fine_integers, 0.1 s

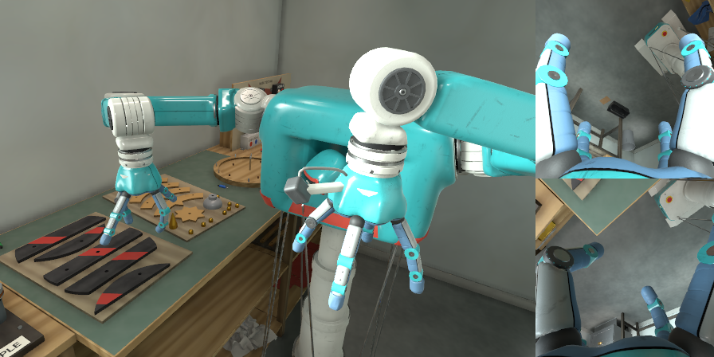R 414 -302 1122, 1 5 -100, -8 100 5, 61, tips 0 -37 123, 97 0 108, 0 37 123, -97 0 108. L 484 124 1242, 0 0 -100, 0 -100 0, 126, tips 0 73 123, 73 0 123, 0 -73 123, -73 0 123. Base. Camera 857 177 1504, -83 -40 -40, -46 89 7
41442,-30180,112241,-1175,31241,766,6101,0,-3705,12327,9670,0,10806,0,3736,12292,-9671,0,10805,48441,12393,124194,-31416,-3,15,12610,0,7272,12312,7279,0,12309,0,-7278,12309,-7280,0,12308,0,0,0

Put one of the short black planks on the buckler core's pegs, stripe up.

41563,-31710,108622,-1238,31128,952,6143,0,-3727,12331,9611,0,10770,0,3813,12336,-9612,0,10770,48431,12397,124205,-31418,-4,-1,12610,0,7273,12312,7279,0,12309,0,-7278,12309,-7281,0,12308,-13,0,0
